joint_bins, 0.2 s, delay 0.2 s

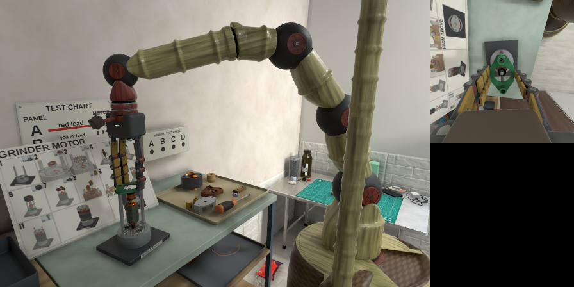R joints -54 19 10 74 0 76 125, 404 516 188, 0 -1 -100, -95 -32 1, 55. Torso joints 64. Camera -244 781 440, 74 -64 -22, -65 -76 0

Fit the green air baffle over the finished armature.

128 128 129 129 128 126 128 96 128
